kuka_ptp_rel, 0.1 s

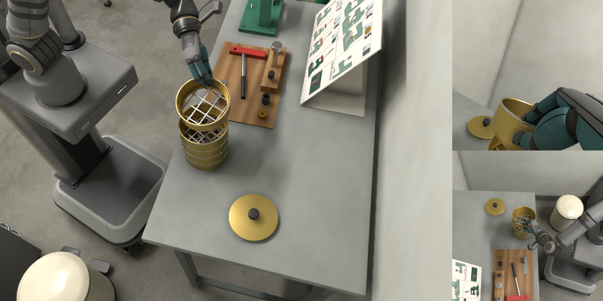R joints -11 17 37 110 103 -81 -25, 479 153 231, 57 -10 -82, 33 -88 34, 0, tips 14 32 104, 17 46 105, 3 43 104. Torso joints 525. Base. Camera 836 -308 882, -29 42 -86, 84 54 -2

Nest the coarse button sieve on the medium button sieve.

; hold
